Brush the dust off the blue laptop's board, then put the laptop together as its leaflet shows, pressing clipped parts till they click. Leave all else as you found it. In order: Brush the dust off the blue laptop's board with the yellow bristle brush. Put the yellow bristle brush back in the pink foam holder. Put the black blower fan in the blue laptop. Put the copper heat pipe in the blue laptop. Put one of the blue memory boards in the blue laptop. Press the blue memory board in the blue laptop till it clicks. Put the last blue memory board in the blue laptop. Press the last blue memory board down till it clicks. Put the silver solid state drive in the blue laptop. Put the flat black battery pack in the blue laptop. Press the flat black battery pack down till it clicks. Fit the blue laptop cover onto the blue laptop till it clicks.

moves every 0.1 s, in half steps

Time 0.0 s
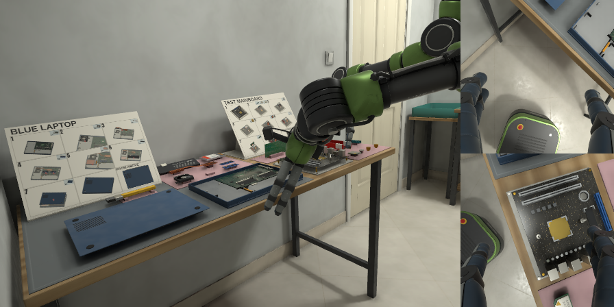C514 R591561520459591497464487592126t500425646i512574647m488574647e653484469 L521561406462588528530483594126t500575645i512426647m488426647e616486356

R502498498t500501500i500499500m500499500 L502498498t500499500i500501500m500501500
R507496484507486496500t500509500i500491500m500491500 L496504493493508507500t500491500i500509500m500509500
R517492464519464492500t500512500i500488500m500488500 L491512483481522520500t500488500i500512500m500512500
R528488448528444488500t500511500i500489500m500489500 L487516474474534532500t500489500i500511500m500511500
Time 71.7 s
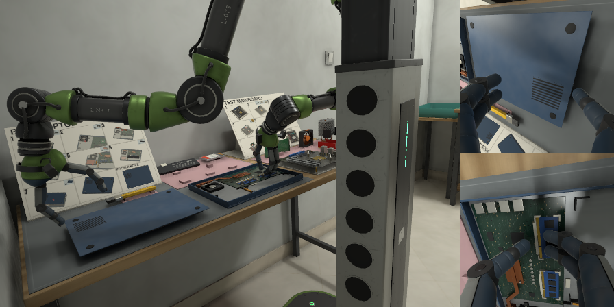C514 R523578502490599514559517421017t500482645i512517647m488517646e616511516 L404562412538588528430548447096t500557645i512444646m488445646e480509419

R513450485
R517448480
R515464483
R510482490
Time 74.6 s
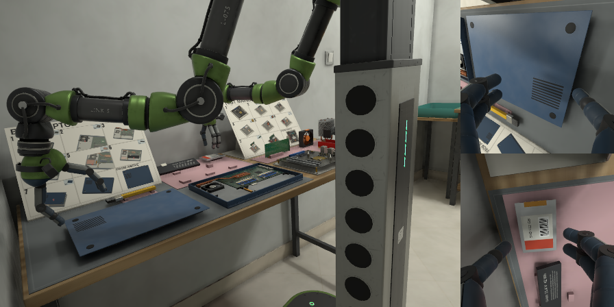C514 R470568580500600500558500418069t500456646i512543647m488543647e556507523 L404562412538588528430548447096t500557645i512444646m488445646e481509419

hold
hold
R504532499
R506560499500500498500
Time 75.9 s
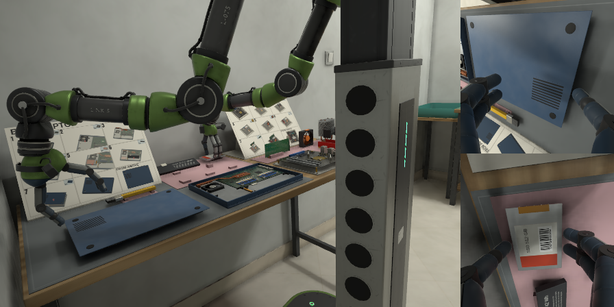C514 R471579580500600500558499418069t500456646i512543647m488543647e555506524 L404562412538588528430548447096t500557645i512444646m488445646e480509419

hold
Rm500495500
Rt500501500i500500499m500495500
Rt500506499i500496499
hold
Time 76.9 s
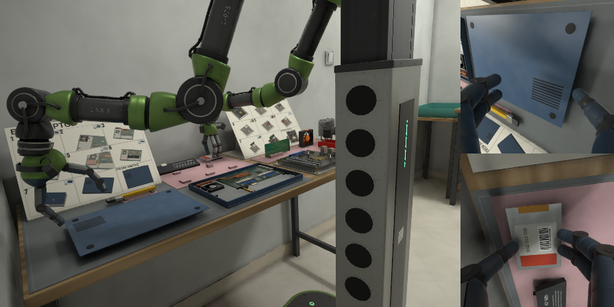C514 R471579580500600500558499418050t500467645i512534646m488534646e554506524 L404562412538588528430548447096t500557645i512444646m488445646e480509419

R502472498t500508499i500493499m500492499
R504446489t500509499i500492499
R511442453t500510498i500491499m500491499
R519458409t500511498m500490499
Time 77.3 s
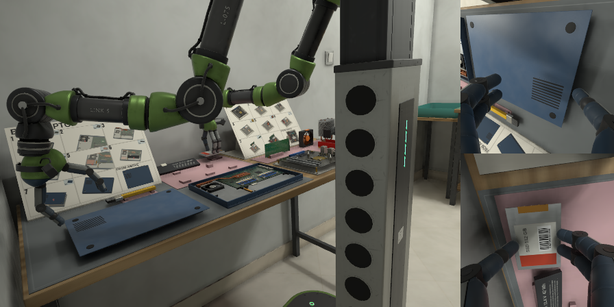C514 R471573578500600500558500418050t500467645i512534646m488534646e557508522 L404562412538588528430548447096t500557645i512444646m488445646e480509419

R527480377
R528492364t500513497i500490498m500489498
R528498362
R528500362t500515497i500488498m500488498
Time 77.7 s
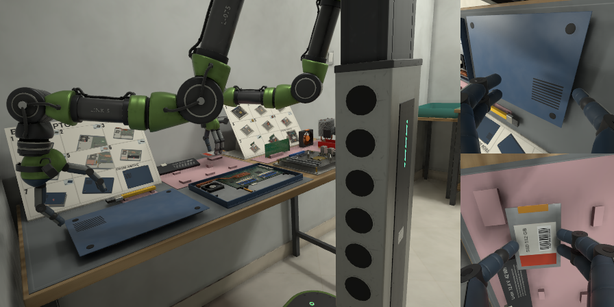C514 R475570556500600500558500418050t500467645i512534646m488534647e567512512 L404562412538588528430548447096t500557645i512444646m488445646e480509419

R528500362
R528498362500498500500t500517496i500487497m500486497
R528498360
R528498360t500518495i500485497m500485497
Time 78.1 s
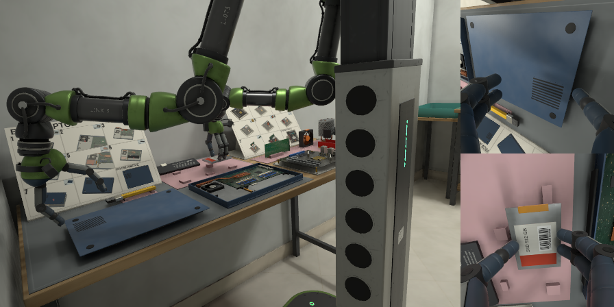C514 R480570532500600501558501419050t500467645i512534646m488534647e576514506 L404562412538588528430548447096t500557645i512444646m488445646e480509419

R528498362
R528500362t500520495i500484497m500483497
R526498362
R528500362498498498500
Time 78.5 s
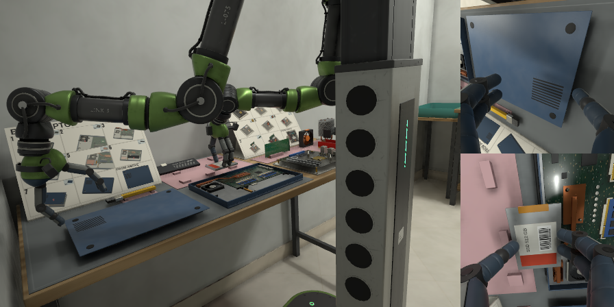C514 R485570508500600501558501419050t500467645i512534647m488534647e581515503 L404562412538588528430548447096t500557645i512444646m488445646e480509419

R528498360
R528498360
R526498360
R526498360
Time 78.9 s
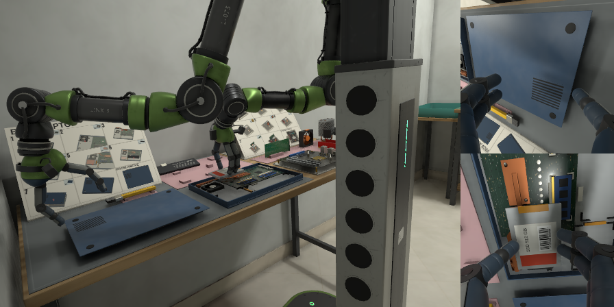C514 R489570484500600501559501419050t500467645i512534647m488534647e580515500 L404562412538588528430548447096t500557645i512444646m488445646e480509419

R528500360
R527502366
R521520400
R513536440
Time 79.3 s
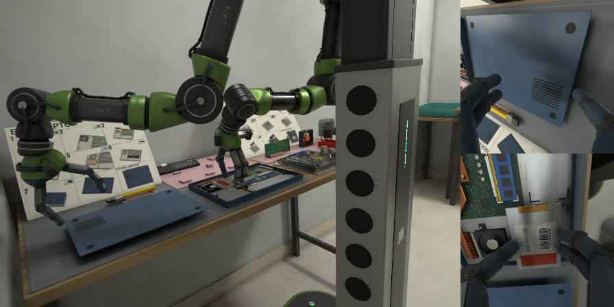C514 R494571462500600501559501419050t500467645i512534647m488534647e576514495 L404562412538588528430548447096t500557645i512444646m488445646e480509419

R508534476
hold
R502504498498498500500
hold
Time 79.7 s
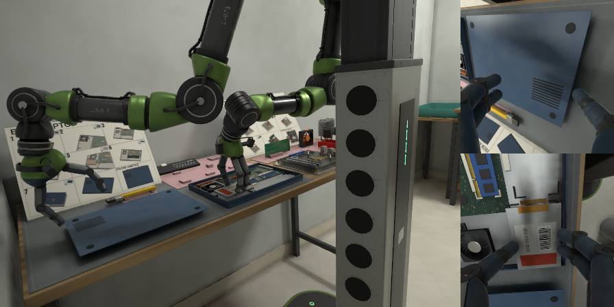C514 R494575459501600500559500419050t500467645i512534647m488534647e575514494 L404562412538588528430548447096t500557645i512444646m488445646e480509419

R502500500
hold
R502502502499500504500
R504508501500500510500
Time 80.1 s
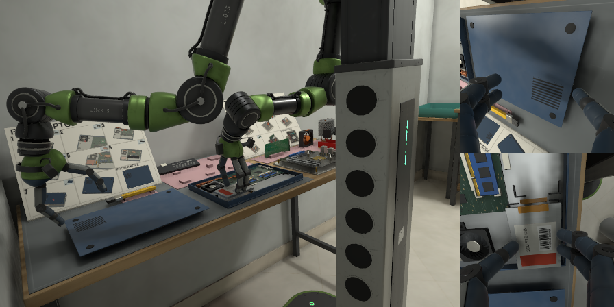C514 R494576459500600500560500420050t500467645i512534647m488534647e575514494 L404562412538588528430548447096t500557645i512444646m488445646e480509419

R504512501500500512500
R504512499500500510500
R504510501
R504506501
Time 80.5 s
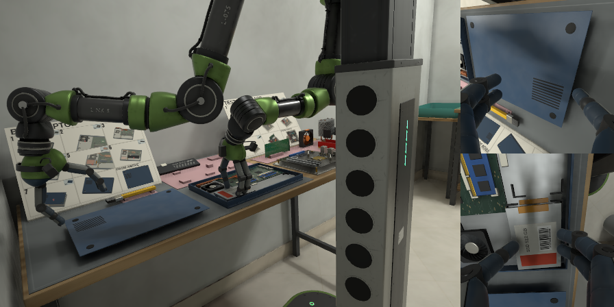C514 R494578459495600500560503420050t500467645i512534647m488534647e578514495 L404562412538588528430548447096t500557645i512444646m488445646e480509419

R504502501502500500500
R502502500503500495500
R502502498505500493500t500521494i500483496m500482496
hold
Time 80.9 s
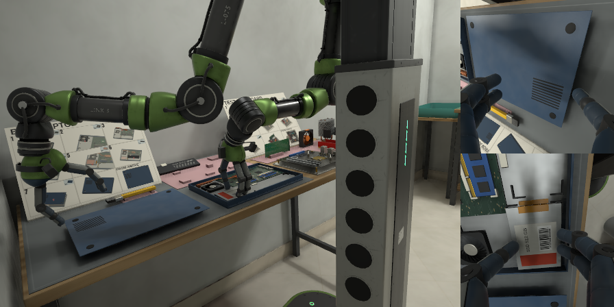C514 R495579459497600502560503420050t500467645i512534647m488534647e577514494 L404562412538588528430548447096t500557645i512444646m488445646e480509419

R502502498499500496500
R502504500493500495500
R500504502491500496500
hold
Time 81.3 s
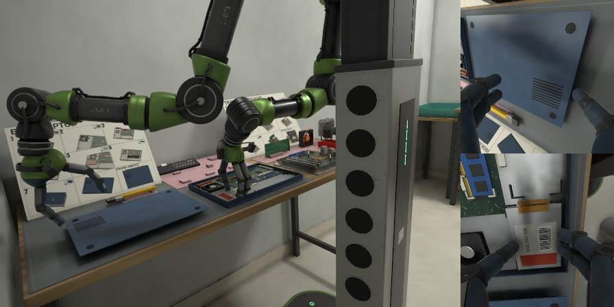C514 R494579459500600498560499420050t500467645i512534647m488534647e576514494 L404562412538588528430548447096t500557645i512444646m488445646e480509419

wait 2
R502498500500500500500t500520494m500483496
Rt500515496i500488497m500487497
Rt500504500i500496499m500496499
Rt500496501i500502500m500502500
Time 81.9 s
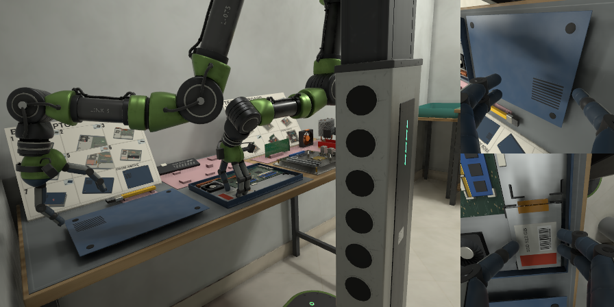C514 R494579459500600498560498420050t500467645i512534647m488534647e576514494 L404562412538588528430548447096t500557645i512444646m488445646e480509419

Rt500495501i500503500m500503500
Rt500494501i500504500m500504500
Rt500497500i500503500m500503500
hold
R504500499m500503500
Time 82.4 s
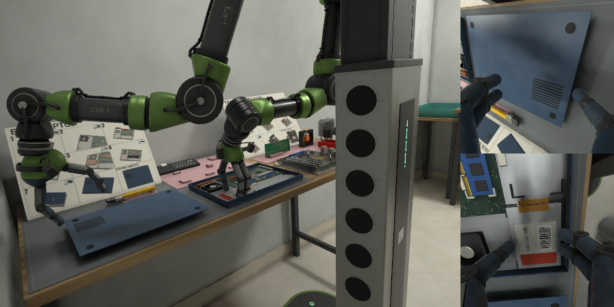C514 R494579459500600498560498420056t500462646i512536646m488535647e576514494 L404562412538588528430548447096t500557645i512444646m488445646e480509419

Ri500503500
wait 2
R501464504m500504500
R496432513i500504501
R477426541502500502500i500502500m500502500
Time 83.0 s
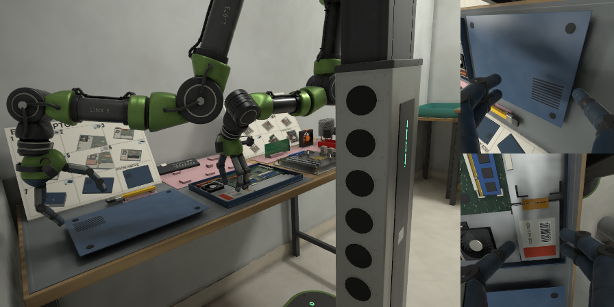C514 R494573460500600498560498420060t500462646i512539647m488539647e576514495 L404562412538588528430548447096t500557645i512444646m488445646e480509419

R459448571507500503500i500499500m500499500
R444474597509502504500
R437488606509502506500
R434494611509502506500m500499500
